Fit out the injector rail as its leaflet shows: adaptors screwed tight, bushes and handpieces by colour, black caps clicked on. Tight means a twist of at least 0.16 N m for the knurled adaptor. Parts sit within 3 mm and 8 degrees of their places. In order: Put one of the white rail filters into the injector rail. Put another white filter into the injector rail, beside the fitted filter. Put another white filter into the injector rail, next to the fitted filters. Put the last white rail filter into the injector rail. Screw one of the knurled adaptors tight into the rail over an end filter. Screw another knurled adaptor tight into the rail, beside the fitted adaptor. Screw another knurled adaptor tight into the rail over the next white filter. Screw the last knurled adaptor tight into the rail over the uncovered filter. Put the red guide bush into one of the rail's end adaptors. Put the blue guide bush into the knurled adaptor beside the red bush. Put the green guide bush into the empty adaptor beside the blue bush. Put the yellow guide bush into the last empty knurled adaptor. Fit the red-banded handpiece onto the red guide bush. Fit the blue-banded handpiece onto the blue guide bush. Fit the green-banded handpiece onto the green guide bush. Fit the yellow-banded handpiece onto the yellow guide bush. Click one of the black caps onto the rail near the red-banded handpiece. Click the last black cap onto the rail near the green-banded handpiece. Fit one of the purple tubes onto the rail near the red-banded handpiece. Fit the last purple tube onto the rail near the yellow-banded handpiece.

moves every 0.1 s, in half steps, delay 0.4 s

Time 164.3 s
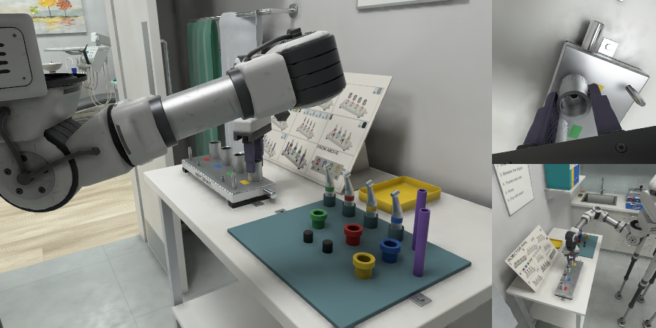C519 R502579474500600500452500412034e519513386

hold
hold
R500500500500474500500
R500500500500430500500
R500500500498400500500
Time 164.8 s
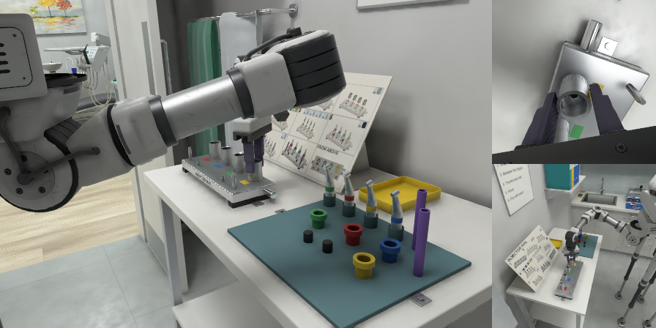C519 R502579474500600500451500413044e519513386

R500500500500390500500
R500500500500388500500
R502500498500388500500e506526499
R500500500500388500500
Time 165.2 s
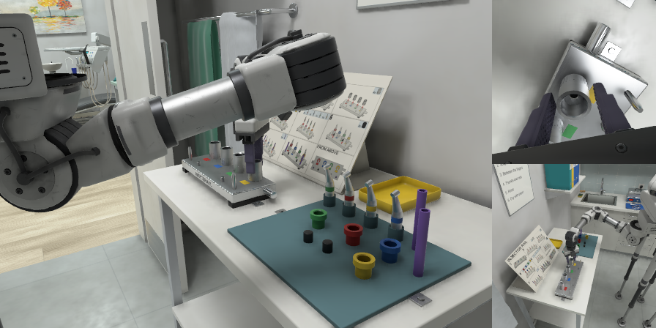C519 R502579474500600500473500404045e519515386

R500500500500388500500
R498500500500388500500
R500500500500388500500
R500500502500386500500
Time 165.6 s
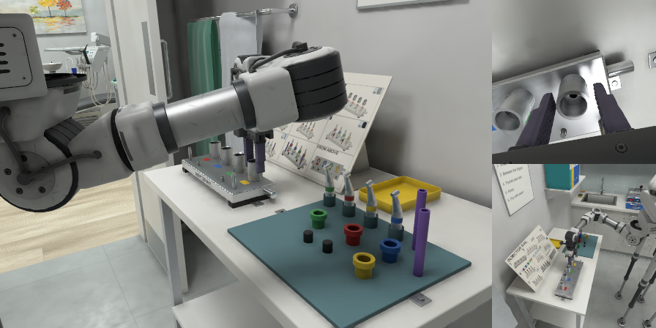C519 R502579474500600499551500414045e520519386

R500500502500386500500
R500500500500388500500
R500500498500388500500
R500500500500388500500e502520502
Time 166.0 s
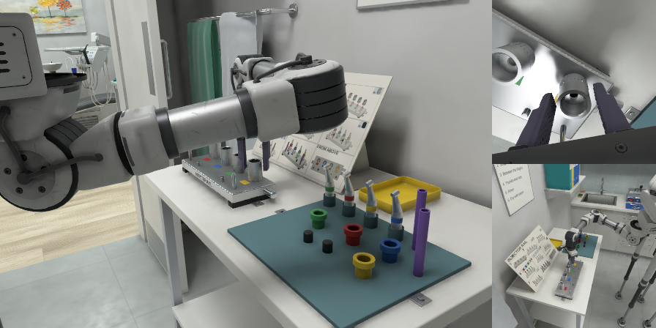C519 R502579473500600499598500480045e521523386

R500500500500388500500
R500502500500388500500
R500500500500388500500
R500500500500388500500
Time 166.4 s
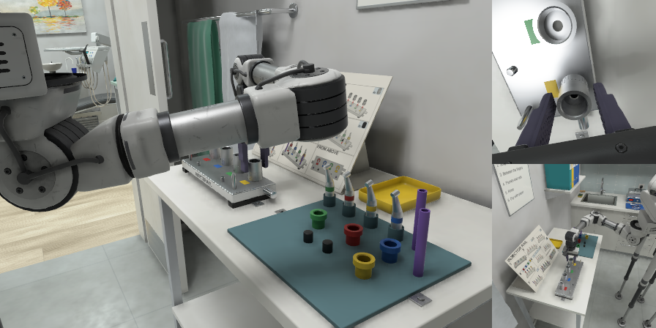C519 R502579474500600499581500559045e521526386

R500500500500388500500
R500500500500388500500
R500500500498388500500
R500500500498388500500e500514504
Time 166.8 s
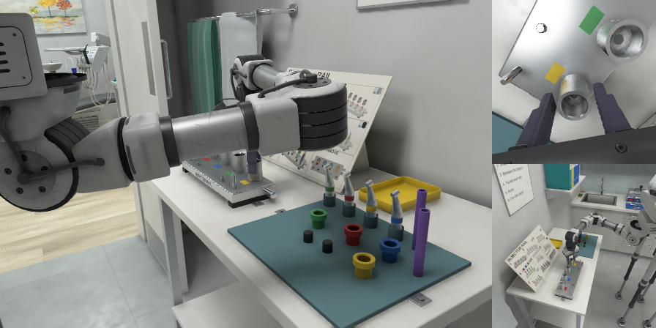C519 R502579474500600500512500599045e522529386

R500500500500388500500
R500500500500398500500
R500500500500418500500
R500500500500446500500
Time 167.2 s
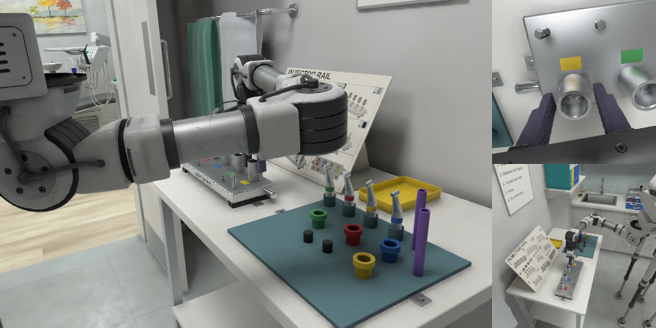C519 R502579474500600499435500576045e522530387

R500500500500476500500
R500500500
hold
R500500500500500500484
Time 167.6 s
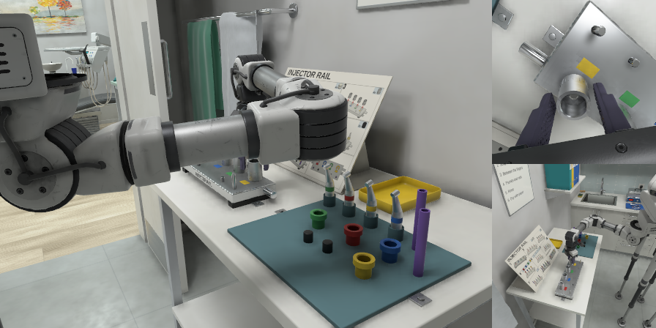C519 R502579474500600499401500513045e522533387

hold
hold
hold
hold
hold
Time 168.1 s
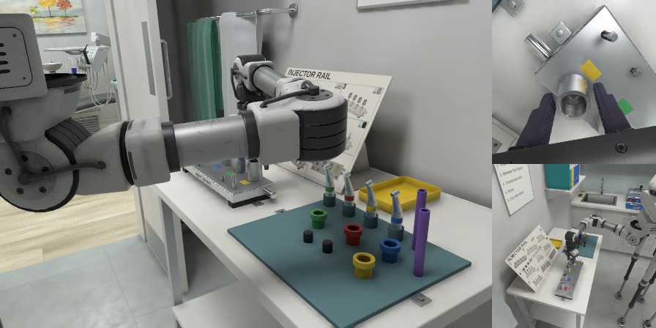C519 R502579474500600499400500502045e522533387

R500500500500526500500
R500500500500570500490
R500500500500600500500
R500500500500610500500
R500500500500612500500e500500500
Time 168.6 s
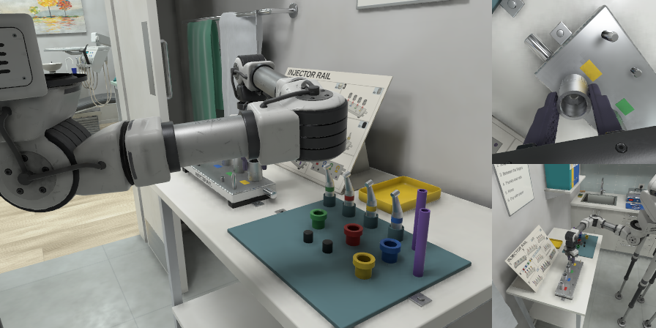C519 R502579474500600499400500502035e522533387

R500500500500612500500
R500500500500612500500
R500500500500614500500
R500500500500614500500
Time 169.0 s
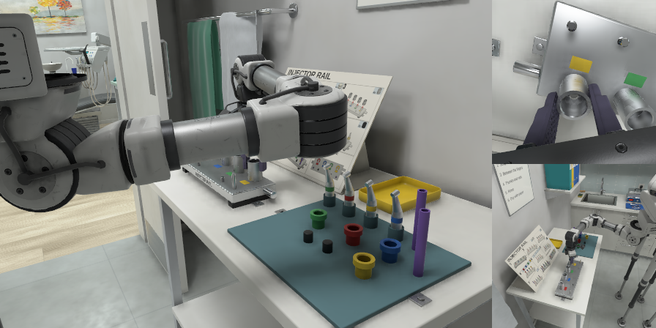C519 R502579474500600499421500561035e522531387

R500500500500612500500
R500500500500612500500
R500500500500612500500
R500500500500612500500
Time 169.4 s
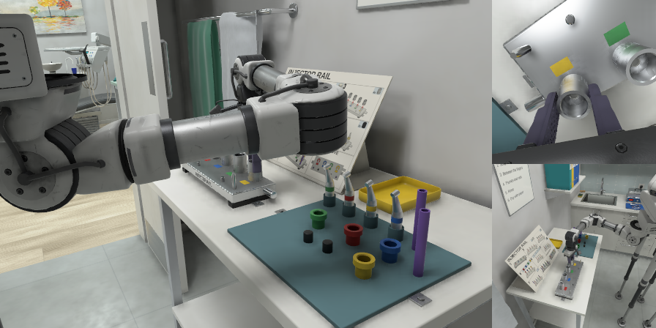C519 R502579474500600499492501600034e522530387

R500500500500612500500
R500500500500614500500e500494498
R500500500500614500500
R500500500500612500500
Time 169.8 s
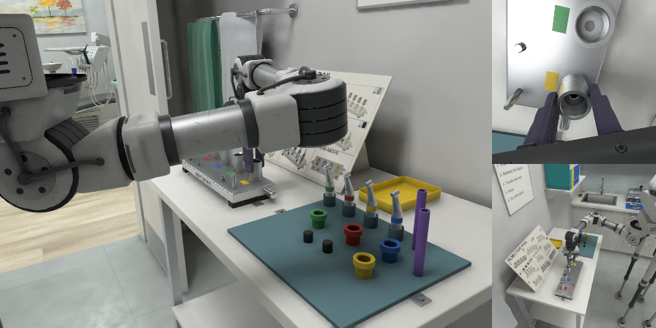C519 R502579474500600499568501574034e522527386

R500500500500612500500
R500500500500612500500
R500500500500612500500
R500500500500612500500
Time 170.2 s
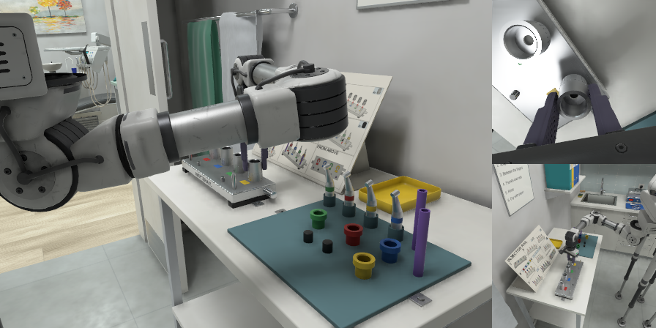C519 R502579474500600499600500500034e521525386

R500500500500614500500
R500500500500614500500
R500500500500612500500
R500500500500600500500
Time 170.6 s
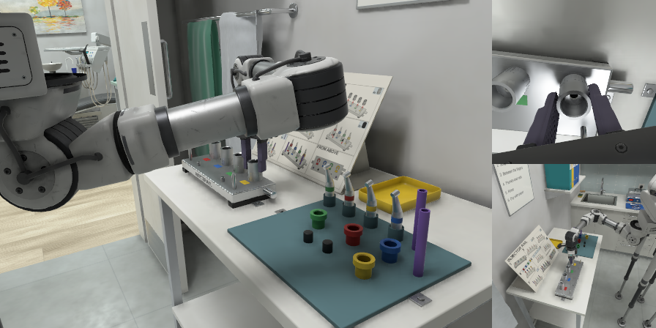C519 R502579474500600499568500426034e521521386

R500500500500582500500
R500500500500554500500
R500500500500524500500
hold
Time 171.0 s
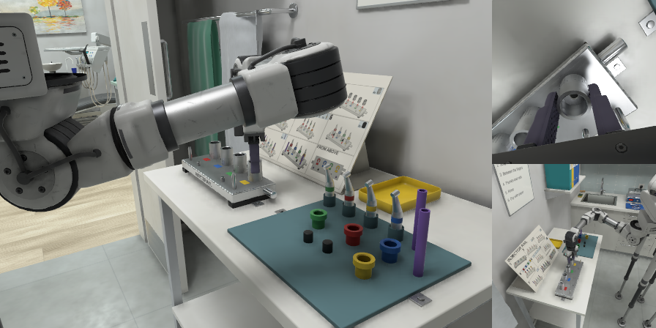C519 R502579474500600499491499400034e520516386

hold
R500500500500500500510
hold
hold
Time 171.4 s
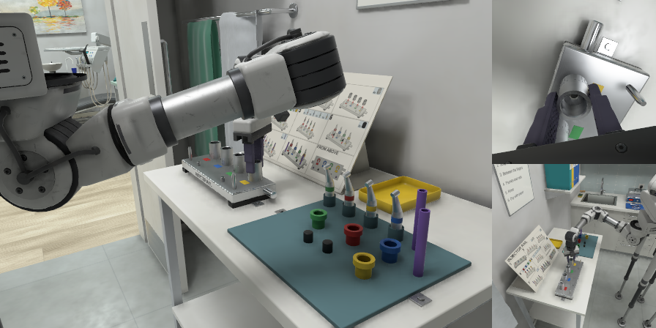C519 R502579474500600499452499413034e519514386

hold
R500500500500492500500
R500500500500456500500e504516500
R500500500500418500500
R500502500500398500500
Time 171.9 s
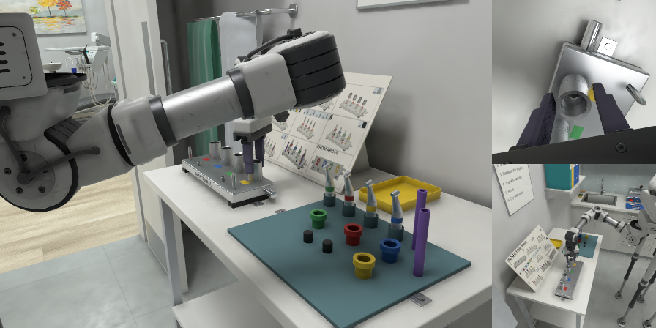C519 R502579474500600499451499413044e519514386

R500500500500392500500
R500500500500392500500
R500500500500394500500
R500500500500394500500
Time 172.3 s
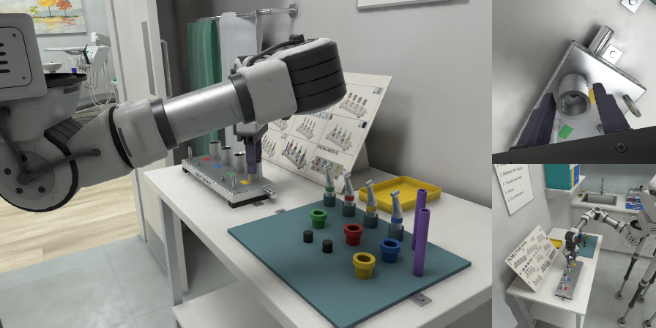C519 R502579474500600499480499402044e520516386

R500500500500392500500
R500500500500392500500e504524500
R500500500500392500500
R500500500500394500500
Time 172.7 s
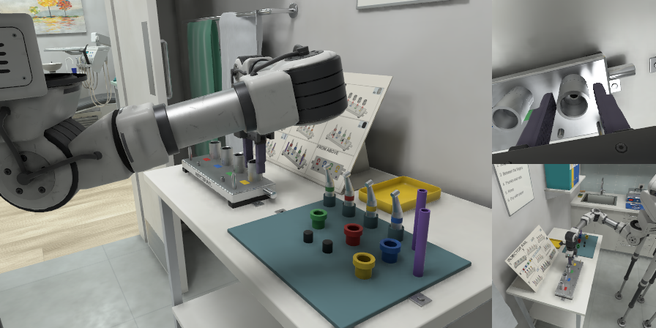C519 R502579474500600499555499417044e521520386

R500500500500394500500
R500500500500392500500
R500500500500392500500
R500500500500394500500
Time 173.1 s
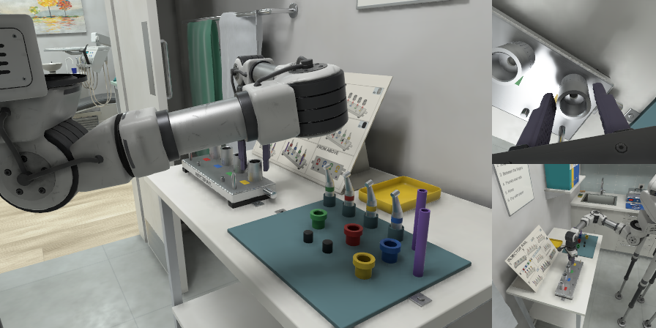C519 R502579474500600499598500481044e521524386

R500500500500394500500
R500500500500392500500
R500502500500392500500
R500502500500394500500
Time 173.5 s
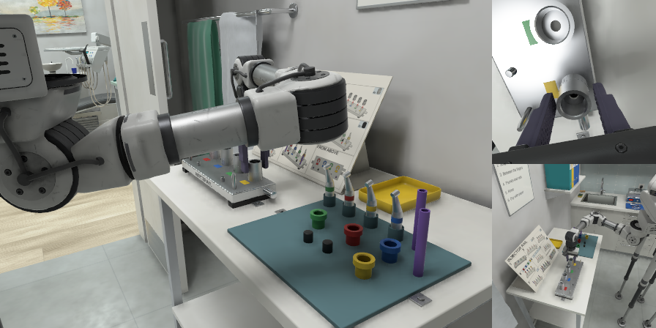C519 R502579474500600499582500557044e521527386

R500500500500394500500e501518506
R500498500500392500500
R500500500500392500500
R500500500500394500500
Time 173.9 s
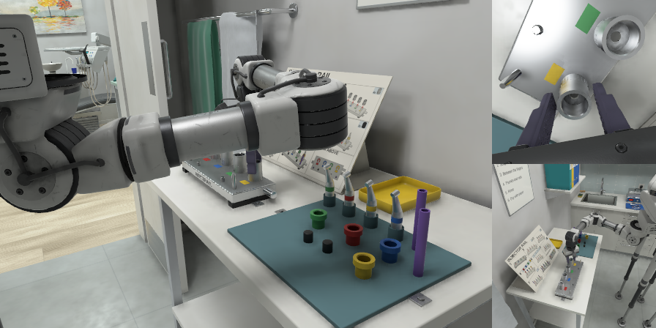C519 R502579474500600500518500598044e522529386

R500500500500396500500
R500500500500412500500
R500500500500434498500
R500500500500464498500
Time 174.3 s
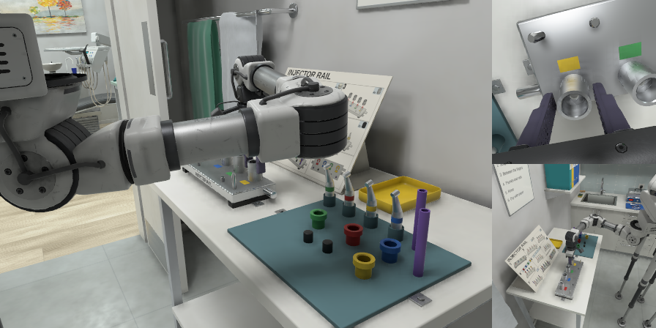C519 R502579474500600500443500582044e522532386

hold
hold
R500500500500500500483
hold
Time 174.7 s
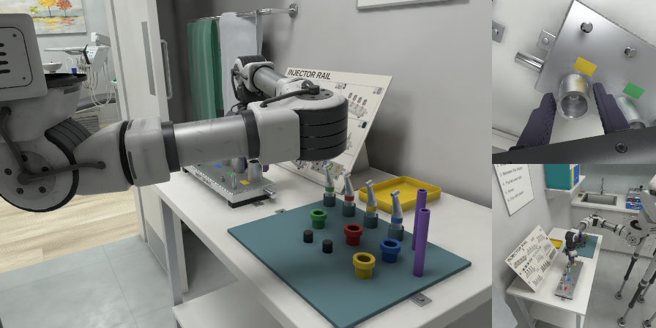C519 R502579474500600500405500531044e522532387

hold
hold
hold
hold
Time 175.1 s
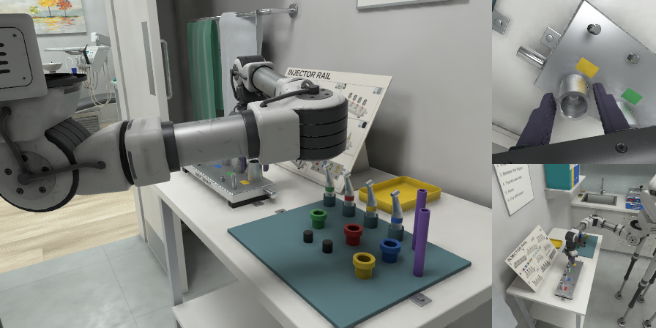C519 R502579474500600500403500526044e522532387

hold
R500500500500500500490
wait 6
R500500500500544500500
R500500500500588500500
R500500500500606502500
R500500500500606502500e500500500
R500500500500606500500
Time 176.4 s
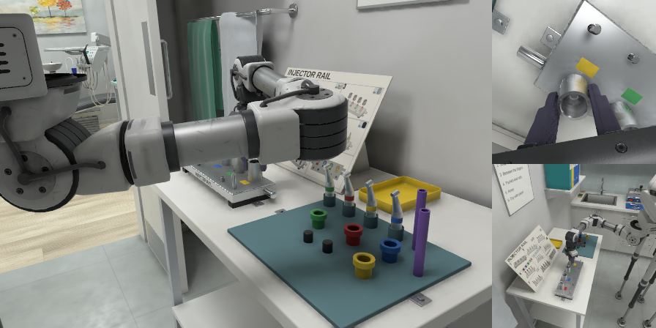C519 R502579474500600500404500529033e522532387

R500500500500606500500
R500500500500606500500
R500500500500606500500
R500500500500606500500
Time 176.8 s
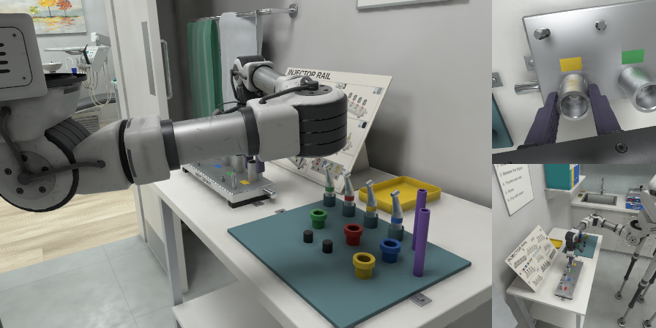C519 R502579474500600499451501587033e522531387

R500500500500606500500
R500500500500606500500
R500500500500608500500
R500500500500608500500e500494498
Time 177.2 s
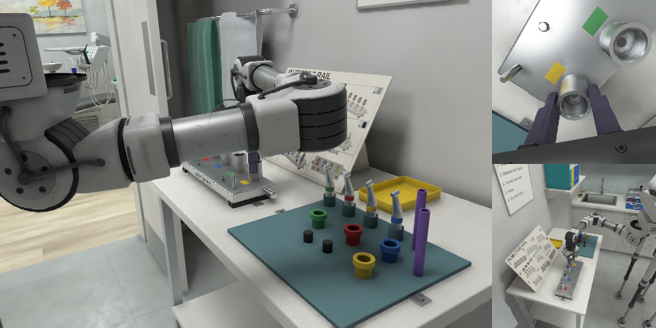C519 R502579474500600499527501596033e522529387

R500500500500606500500
R500500500500606500500
R500500500500606500500
R500500500500606500500
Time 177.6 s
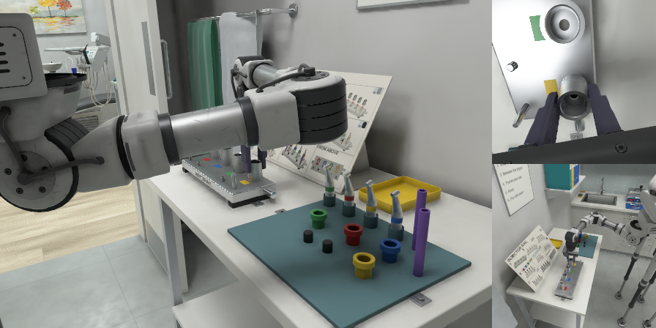C519 R502579474500600499587501549033e521526386

R500500500500604498500
R500500500500594498500
R500500500500580500500
R500500500500500500500
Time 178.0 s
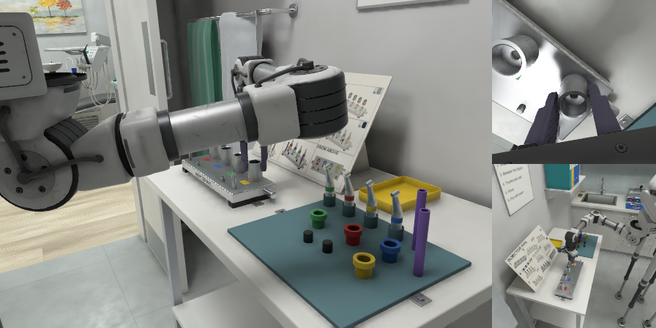C519 R502579474499600499596500473033e521524386

hold
hold
hold
hold
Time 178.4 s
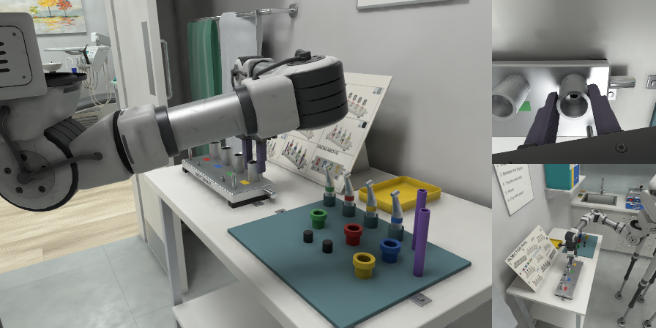C519 R502580474500600499565500424034e521521386

R500500500500504500500
R500500500500532500500
R500500500500564500500
R500500500500572500500
R500500500500564500500
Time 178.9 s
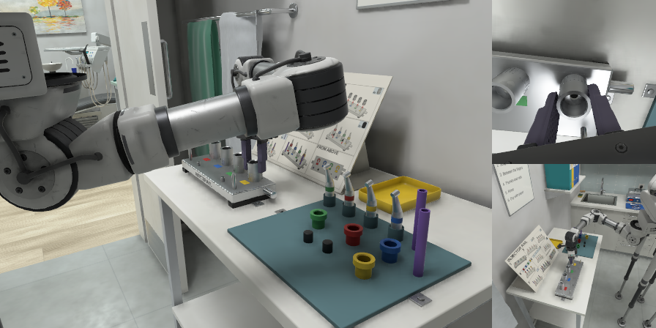C519 R502580474500600499575500434033e521522386

R500500500500540500500
hold
hold
R500500500500502500511
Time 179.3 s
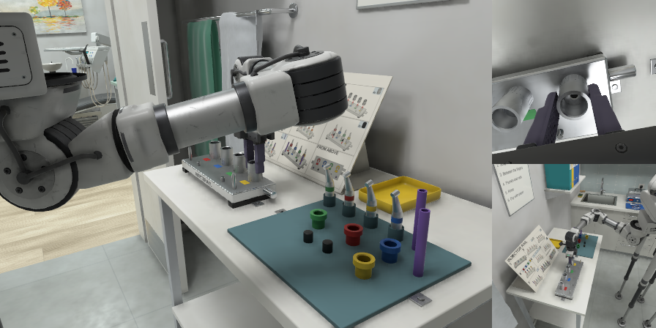C519 R502580474500600500543500410035e521520386

hold
hold
hold
R500496500
R500480500
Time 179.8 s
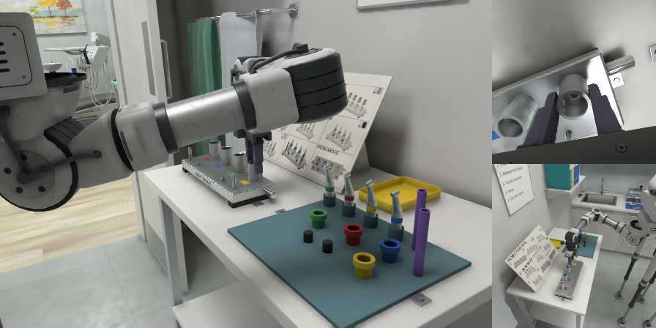C519 R502580474500600499533500406034e520519386

R500462500
R502446496
R507442489
R523454466
